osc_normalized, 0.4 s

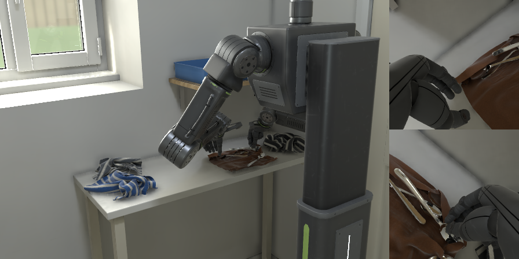R 449 -169 847, 5 -1 -100, 97 -22 5, 0, tips 13 44 103, 20 54 105, 5 56 105, -9 35 47, -18 35 42. L 436 28 872, 10 -23 -97, -98 16 -14, 23, tips 12 -21 104, 18 -57 105, 4 -58 105, -11 -58 102, -24 -59 92. Base. Camera -828 902 1420, 82 -50 -29, -53 -85 -3

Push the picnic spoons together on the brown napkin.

[0.030, 0.011, 0.031, -0.002, 0.001, 0.095, 1.00, 0.000, 0.000, 0.000, 0.000, 0.000, 0.000, 0.000, 0.000, 0.000, 0.000, 0.000, 0.000, 0.000, 0.000, 0.000, 0.000, 0.000, 0.000, 0.000, 0.000, 0.000, 0.42, 0.000, 0.000, 0.000, 0.000, 0.000, 0.000, 0.000, 0.000, 0.000, 0.000, 0.000, 0.000, 0.000, 0.000, 0.000, 0.000, 0.000, 0.000]
